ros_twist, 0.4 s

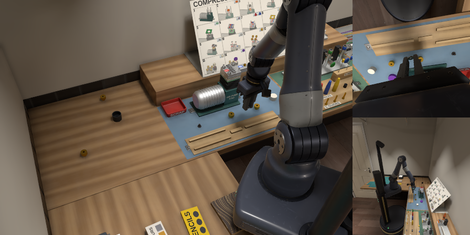R 267 -275 91, 5 -1 -100, 51 86 2, 15. Base. Camera 79 685 964, 32 -63 -71, -89 -46 1

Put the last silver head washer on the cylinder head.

twist: {linear: {x: 0.062, y: -0.077, z: 0.214}, angular: {x: -0.07, y: -0.39, z: 1.07}}
gripper: {position: 0.000}
cmd_vel: {linear: {x: 0.000, y: 0.000}, angular: {z: 0.000}}
